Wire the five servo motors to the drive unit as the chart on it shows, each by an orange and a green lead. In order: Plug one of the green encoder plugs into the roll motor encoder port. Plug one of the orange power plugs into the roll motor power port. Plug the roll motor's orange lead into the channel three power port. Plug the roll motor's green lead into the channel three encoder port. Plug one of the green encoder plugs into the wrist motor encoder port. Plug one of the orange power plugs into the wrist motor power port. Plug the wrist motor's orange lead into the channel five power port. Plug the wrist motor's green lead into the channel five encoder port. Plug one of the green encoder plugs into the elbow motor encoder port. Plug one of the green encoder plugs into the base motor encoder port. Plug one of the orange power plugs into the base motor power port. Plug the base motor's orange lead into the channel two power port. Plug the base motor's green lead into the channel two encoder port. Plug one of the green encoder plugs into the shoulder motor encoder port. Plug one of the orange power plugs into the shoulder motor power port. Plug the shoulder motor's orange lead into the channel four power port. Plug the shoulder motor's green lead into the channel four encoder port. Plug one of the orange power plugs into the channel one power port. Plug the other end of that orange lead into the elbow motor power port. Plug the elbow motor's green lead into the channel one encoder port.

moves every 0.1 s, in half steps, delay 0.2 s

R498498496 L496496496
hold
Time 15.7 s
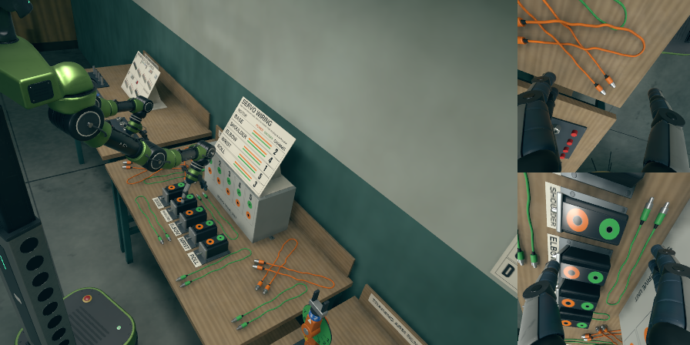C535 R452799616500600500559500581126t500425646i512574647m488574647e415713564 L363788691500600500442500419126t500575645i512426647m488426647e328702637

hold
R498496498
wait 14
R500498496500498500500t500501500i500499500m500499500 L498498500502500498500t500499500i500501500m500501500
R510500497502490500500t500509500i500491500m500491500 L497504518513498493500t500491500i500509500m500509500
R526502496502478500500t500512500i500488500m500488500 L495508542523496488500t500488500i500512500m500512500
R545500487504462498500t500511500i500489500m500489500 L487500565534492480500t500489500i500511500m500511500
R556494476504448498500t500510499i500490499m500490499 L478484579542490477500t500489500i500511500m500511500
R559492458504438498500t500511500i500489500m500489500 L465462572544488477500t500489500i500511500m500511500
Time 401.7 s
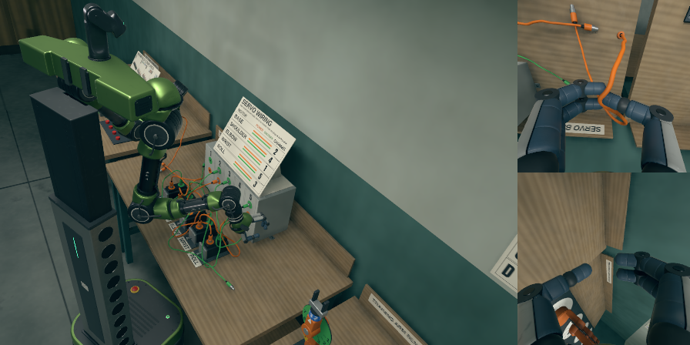C535 R533771534579557524547419536030t500476629i512522630m488523630e415751532 L408768732500600500445501583000t500505626i512494629m488494629e375734645

hold
hold
hold
hold
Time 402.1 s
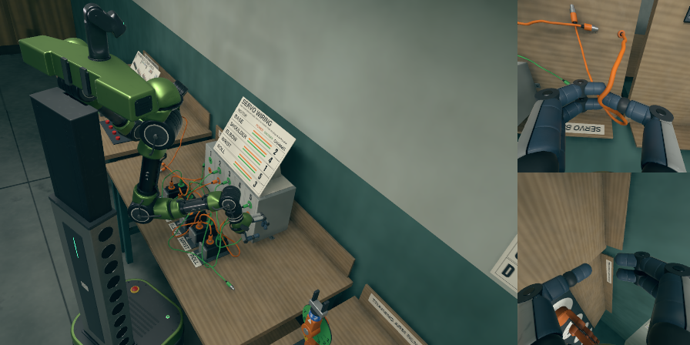C535 R533771534579557524547419536030t500476629i512522630m488523630e415751532 L408768732500600500445501583000t500505626i512494629m488494629e375734645

hold
hold
hold
hold
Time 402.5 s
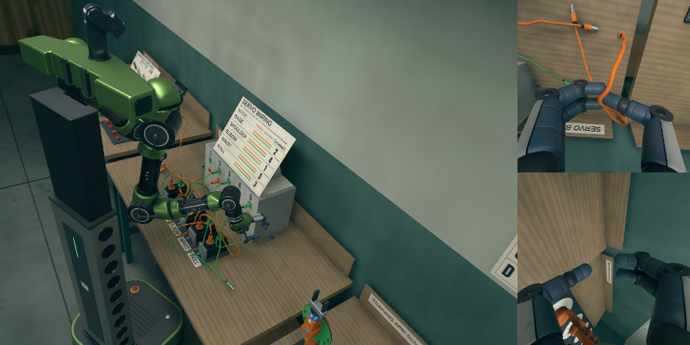C535 R533771534579557524547419536030t500476629i512522630m488523630e415751532 L408768732500600500445501583000t500505626i512494629m488494629e375734645

R512476497500500494500
R528448496499500488500
R548414496499500482500
R560392496500498476500
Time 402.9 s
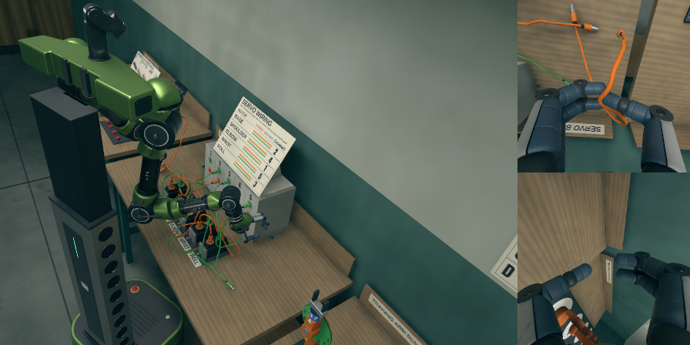C535 R534771534579556524546419536030t500476629i512522630m488523630e415751532 L408768732500600500445501583000t500505626i512494629m488494629e375734645

R571374495498498472500
R575366495498498470500
R577360496498500468500
R575358495498500468500
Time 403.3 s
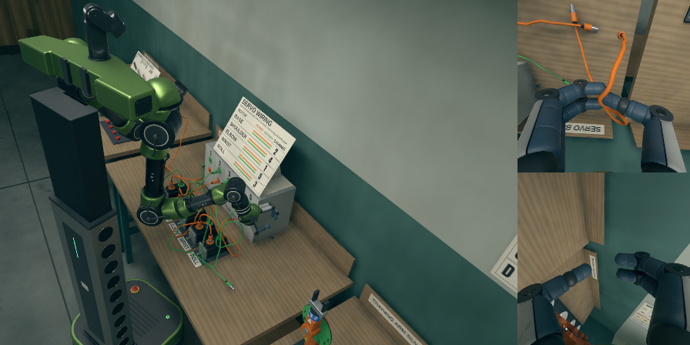C535 R544754534586545524535414537030t500476629i512522630m488523630e426753532 L408768732500600500445501583000t500505626i512494629m488494629e375734645

R575358495498500468500
R573358495498500468500
R573356495498498470500
R573356495498498470500
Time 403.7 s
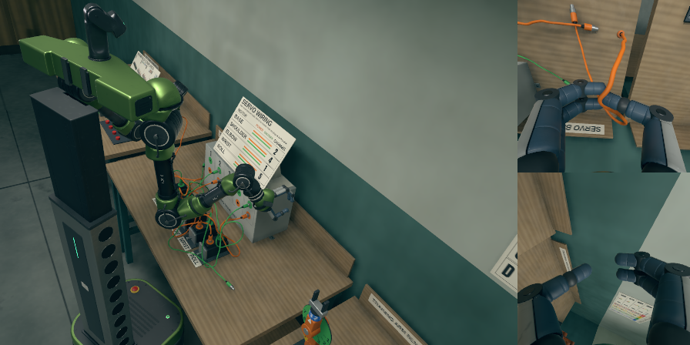C535 R557729533593529524519409538030t500476629i512522630m488523630e443753530 L408768732500600500445501583000t500505626i512494629m488494629e375734645

R571356493498500470500
R571356493498500470500
R569354495498500470500
R567354495498500470500
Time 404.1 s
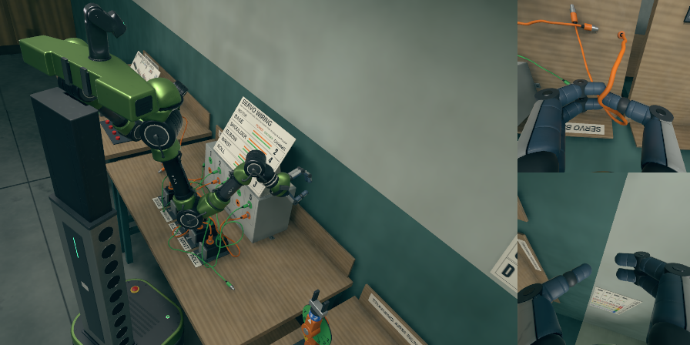C535 R571704533596513524502408539030t500476629i512522630m488523630e464749529 L408768732500600500445501583000t500505626i512494629m488494629e375734645

R562358497498500472500
R558366496498500474500
R546388497500500478500
R534412496499500482500
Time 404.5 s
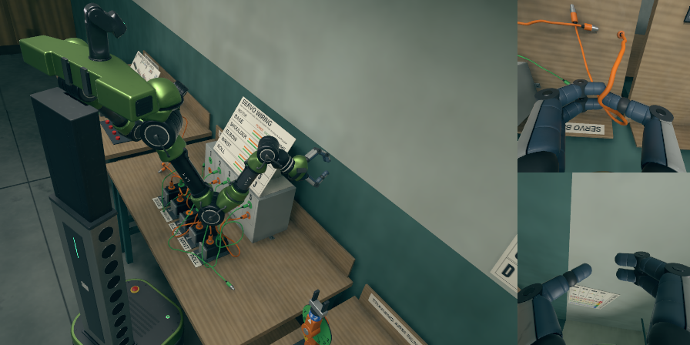C535 R583679532597496524486409540030t500476629i512522630m488523630e483740528 L408768732500600500445501583000t500505626i512494629m488494629e375734645

R518446497
R506472498
hold
hold
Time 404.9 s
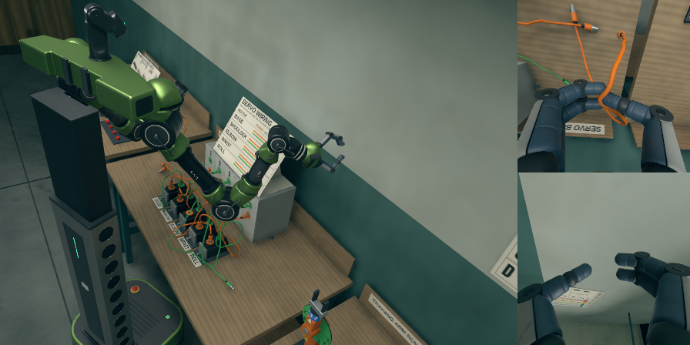C535 R590663532596486525477412541030t500476629i512522630m488523630e494732527 L408768732500600500445500583000t500505626i512494629m488494629e375734645

hold
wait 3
R494496498
hold
hold
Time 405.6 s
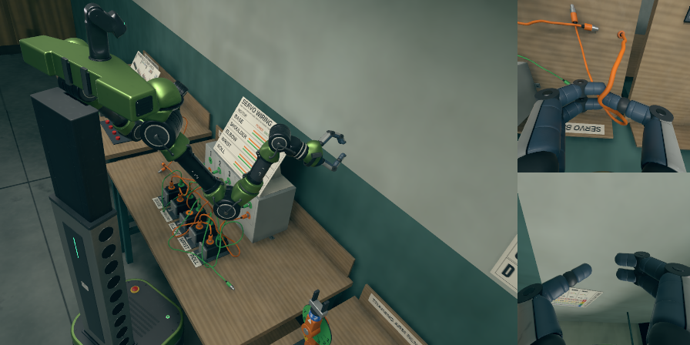C535 R591662532596485525476412541030t500476629i512522630m488523630e495731527 L408768732500600500445500583000t500505626i512494629m488494629e375734645

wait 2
L498500498
L498500496 B501501500
L501498492 B501502500
L501498492 B502503500
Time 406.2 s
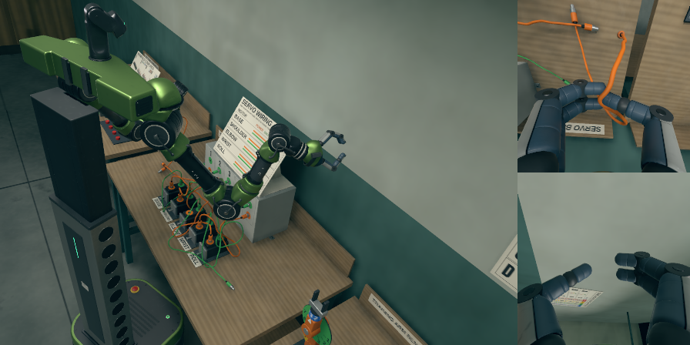C535 R591661532596485525476412541030t500476629i512522630m488523630e495731527 L408768732500600500445500583000t500505626i512494629m488494629e375734645

L501498490 B503504500
L501500488 B503505500
L503500486 B503506500
R494498500 L503500482 B504507500
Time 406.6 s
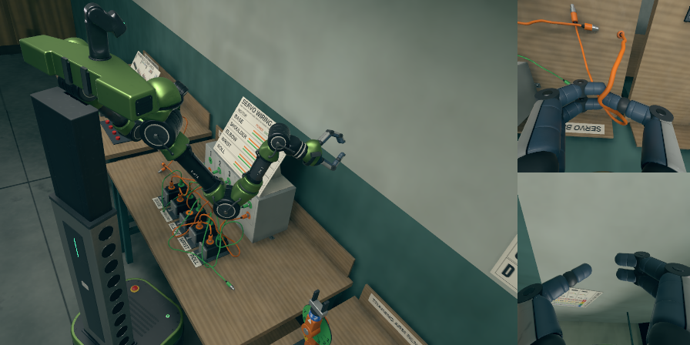C535 R590661533596485525476412541030t500476629i512522630m488523630e495731528 L408768732500600500445500583000t500505626i512494629m488494629e374734646

L506498478 B505507500
L506500476 B505508500
L508498477 B505509500
L508498475 B505510500
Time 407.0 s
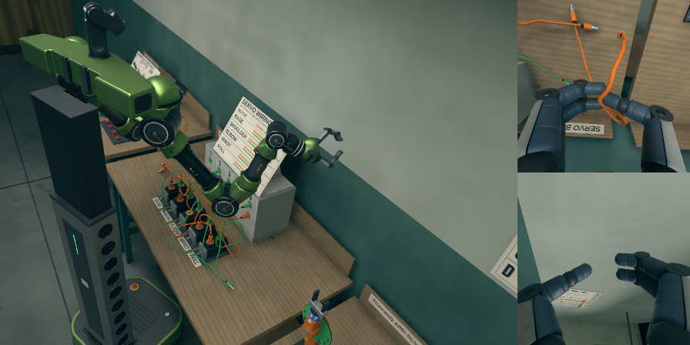C535 R589661536596485525476412541030t500476629i512522630m488523630e493731532 L408768732500600500445500583000t500505626i512494629m488494629e373735647

L508498473 B506510500
L508500471 B507511500
L510500469 B507511500
L512500469 B507512500
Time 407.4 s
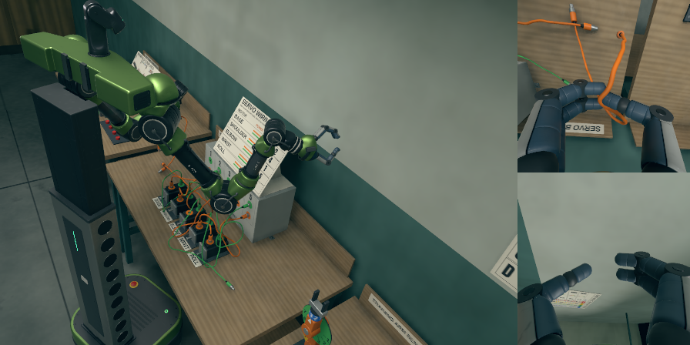C535 R587661540596485525476412541030t500476629i512522630m488523630e491732536 L408768733500600500445500583000t500505626i512494629m488494629e371737649

L510498467 B507512500
L511498465 B508513500
L513498463 B508513501
L513500463 B508514500
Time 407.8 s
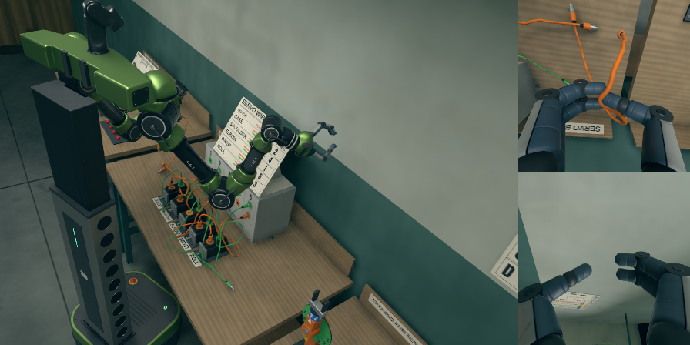C535 R584662546596485525476412541030t500476629i512522630m488523630e489732542 L408768733500600500445500583000t500505626i512494629m488494629e369739651

L513500463 B508514500
L513500461 B509514500
L513498461 B509514500
L515498459 B509514500
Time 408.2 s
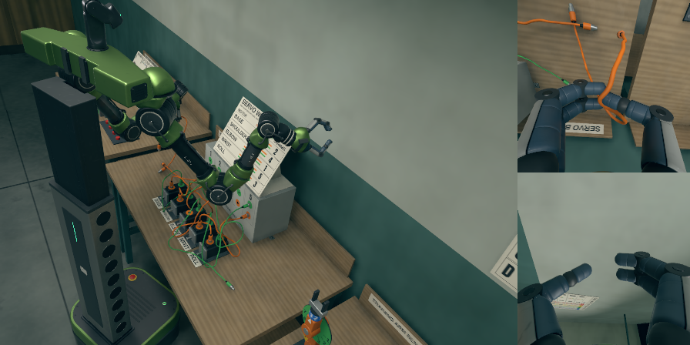C535 R581661553596485525476412541030t500476629i512522630m488523630e486732548 L407769733500600500445500583000t500505626i512494629m488494629e366740654

L515498459 B508514500
L513498459 B508515500
L513498461 B509515500
L513500461 B509514500
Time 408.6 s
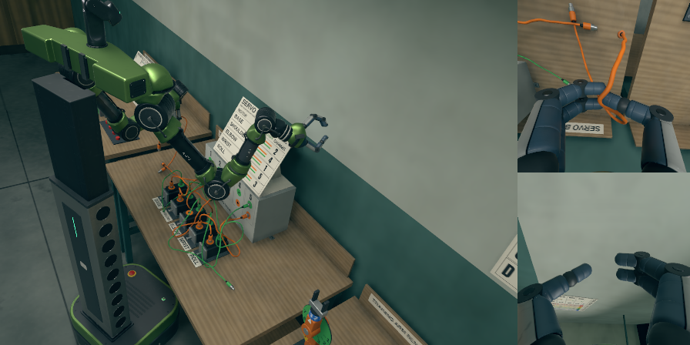C535 R579662560596485525476412541030t500476629i512522630m488523630e483732555 L408768733500600500445500583000t500505626i512494629m488494629e363742657

L515502461 B508514500
L515500461 B508514501
L513496461 B509514501
L513498463 B508514500
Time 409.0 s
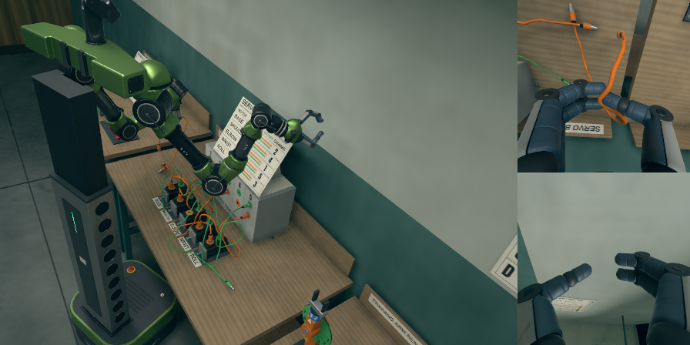C535 R576661567596485525476412541030t500476629i512522630m488523630e480732562 L408769733500600500445500583000t500505626i512494629m488494629e360743660

L513498465 B508513499
L511500465 B508512500
L511498465 B507512500
L512498467 B507512500
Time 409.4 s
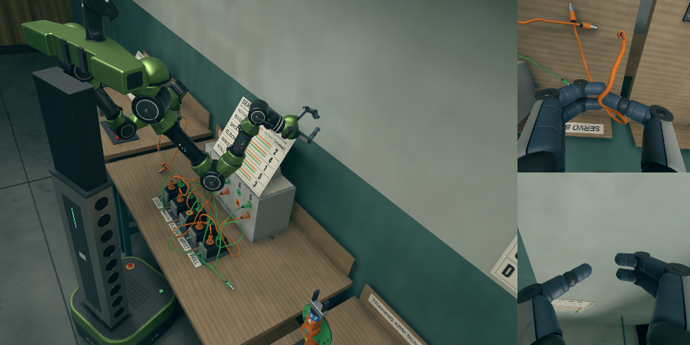C535 R573661573596485525476412541030t500476629i512522630m488523630e477732568 L408768733500600500445500583000t500505626i512494629m488494629e358744664

L510498469 B507511500
L510498471 B506511500
L508500473 B506510500
L506498472 B506509500
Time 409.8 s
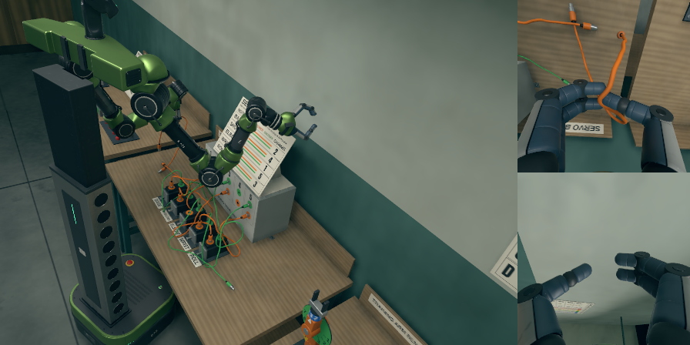C535 R571661579596485525476412541030t500476629i512522630m488523630e475732574 L408768733500600500445500583000t500505626i512494629m488494629e355745667

L508500475 B505508500
L508498477 B504508500
L506498478 B504507500
L503498482 B504506500
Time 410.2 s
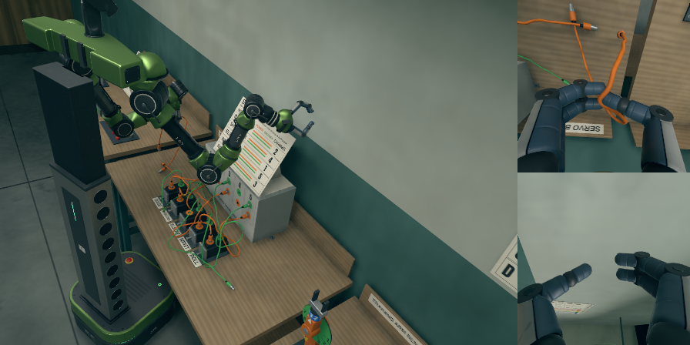C535 R569661583596485525476412541030t500476629i512522630m488523630e473732578 L408768733500600500445500583000t500505626i512494629m488494629e353745670

L503498484 B503506500
L503498488 B503505500
L501498490 B502504500
L501500490 B502502500
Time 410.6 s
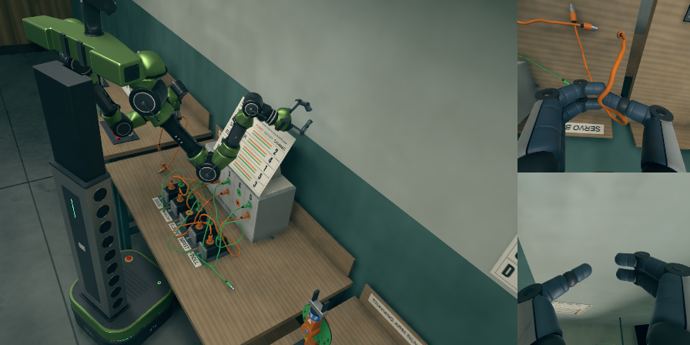C535 R567661586596485525476412541030t500476629i512522630m488523630e472732581 L408768733500600500445500583000t500505626i512494629m488494629e352746671

B501502500
L500498494
hold
hold
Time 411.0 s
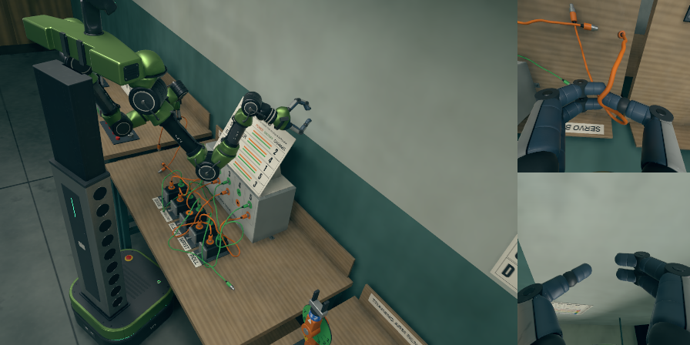C535 R567661588596485525476412541030t500476629i512522630m488523630e471732583 L408769733500600500445500583000t500505626i512494629m488494629e352746672

hold
hold
hold
hold
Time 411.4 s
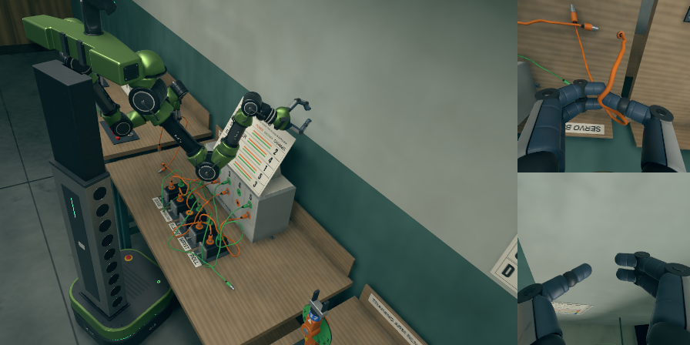C535 R567661587596485525476412541030t500476629i512522630m488523630e471732583 L408768732500600500445500583000t500505626i512494629m488494629e352746672

hold
hold
hold
hold
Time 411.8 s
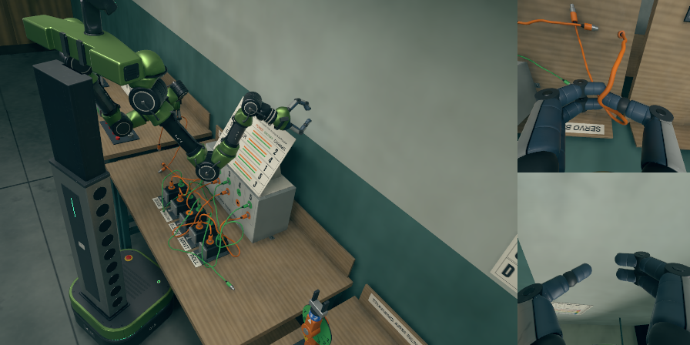C535 R567661588596485525476412541030t500476629i512522630m488523630e471732583 L408768732500600500445500583000t500505626i512494629m488494629e352746672

hold
hold
hold
hold
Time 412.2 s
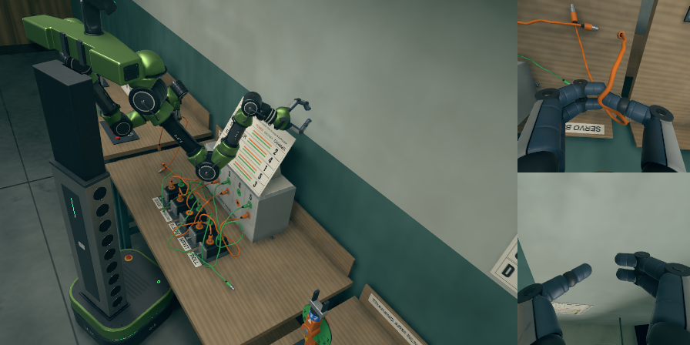C535 R567661588596485525476412541030t500476629i512522630m488523630e471732583 L408768732500600500445500583000t500505626i512494629m488494629e352746672

hold
hold
hold
L494498498502496494500
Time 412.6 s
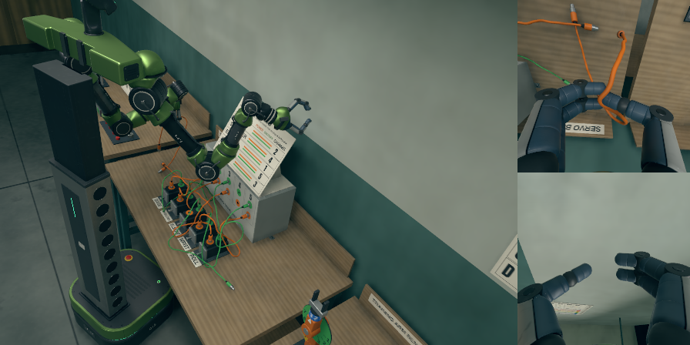C535 R567661588596485525476412541030t500476629i512522630m488523630e471732583 L408768732500600500445500583000t500505626i512494629m488494629e352746672

L492498497505490488500
L488496495509482483500
L484496493512478477500
L483496491512474473500
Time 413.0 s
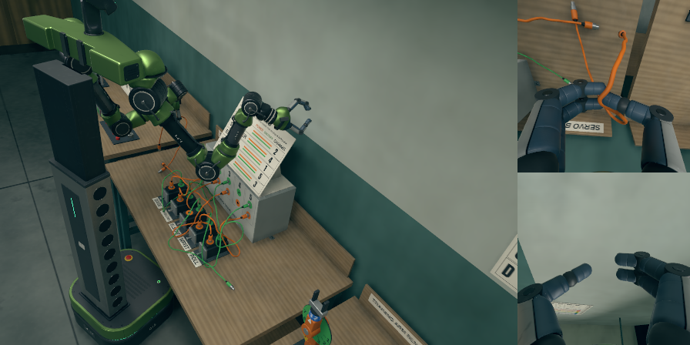C535 R567662588596485525476412541030t500476629i512522630m488523630e471732583 L408768732503600501443501582000t500505626i512494629m488494629e351746672

L483496491512472471500
L482498493512470471500
L482500493510470471500
L480504493508468473500
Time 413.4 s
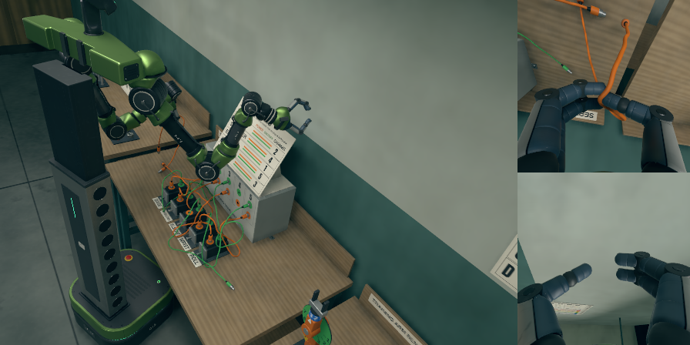C535 R567661588596485525476412541030t500476629i512522630m488523630e471732583 L406768731517598510432505573000t500505626i512494629m488494629e344749667

L480508493506468474500
L480508495504472476500
L484508495501476480500
L488514497499484488500
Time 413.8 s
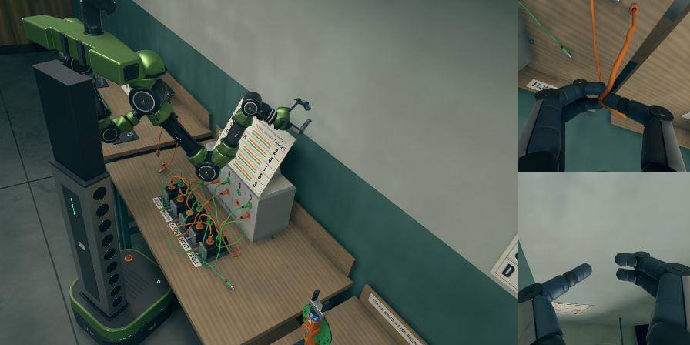C535 R567661588596485525476412541030t500476629i512522630m488523630e471732583 L403768730530593519421513559000t500505626i512494629m488494629e337751663

L496522500496490496500
L500530502496494502500
L502534502496494504500
L502534502496496504500
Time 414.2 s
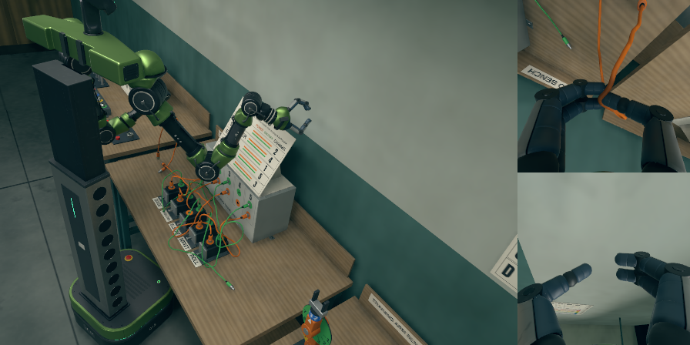C535 R566661588596485525476412541030t500476629i512522630m488523630e471731583 L402771730536590523416521550000t500505626i512494629m488494629e334752660

L504536502496496504500
L512538507496498506500
L523544514496500506500
L533548520493500508500
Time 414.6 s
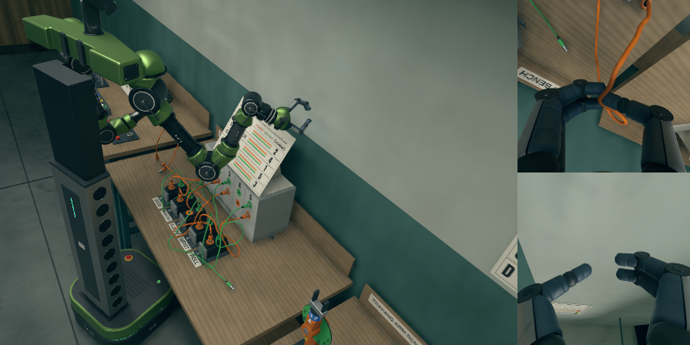C535 R567662588596485525476412541030t500476629i512522630m488523630e471731583 L403777730533592522414520547000t500505626i512494629m488495629e334752661

L538550523493500508500
L540552523493500510500
L538552523495500510500
L538554523495500510500
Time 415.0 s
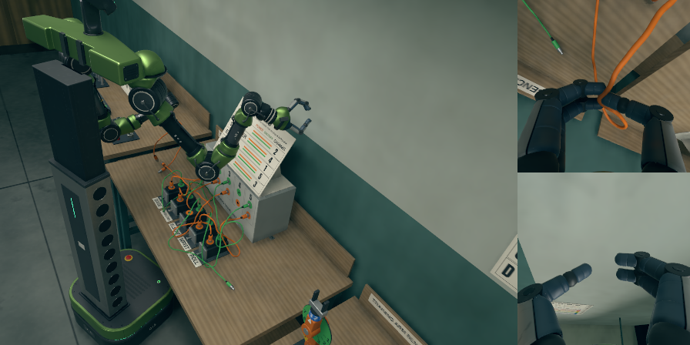C535 R567661588596485525476412541030t500476629i512522630m488523630e471731583 L408785733529594519413518546000t500504626i512494629m488495629e340750665

L536554523495500508500
L536554523493500508500
L534554523493500508500
L534554523495500508500t500485489
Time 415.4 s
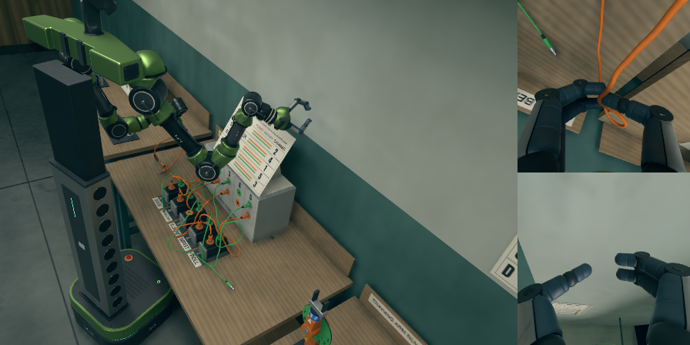C535 R567661588596485525476412541030t500476629i512522630m488523630e471731583 L415795737523596515412514546000t500504625i512494628m488495629e348747670

L534556523495500508500
L533558520496500506500
L527560516
L521562514498500504500
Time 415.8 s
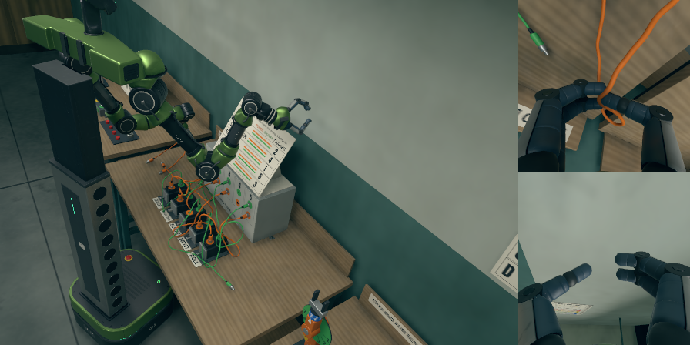C535 R567661588596485525476412541030t500476629i512522630m488523630e471731583 L422805741518598512411511545000t500504625i512494629m488494629e357743676

L517564511
L515562511498500502500
L513556509498500502500
L508536505
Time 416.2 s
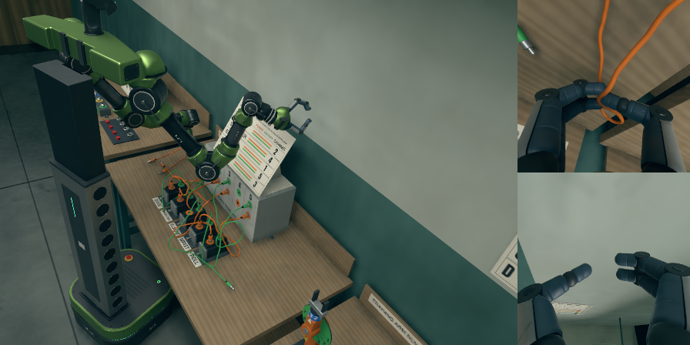C535 R567661588596485525476412541030t500476629i512522630m488523630e471731583 L426817744515598510411509545000t500504625i512494628m488495629e365736682

hold
hold
Lt500488492i500510494m500514492
hold
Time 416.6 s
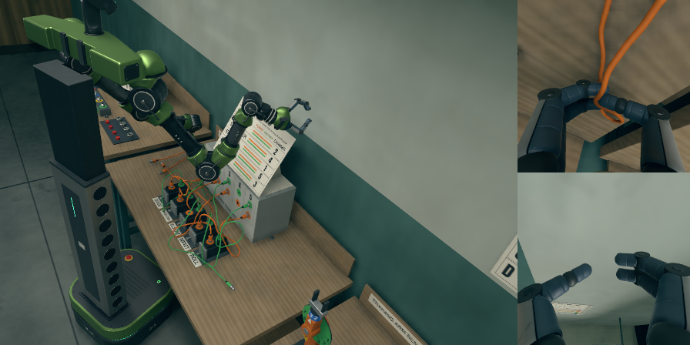C535 R567662588596485525476412541030t500476629i512522630m488523630e471732583 L428824746514599509411509545000t500501623i512498627m488496629e372730687

hold
Lt500488491m500515491
Li500511493
hold
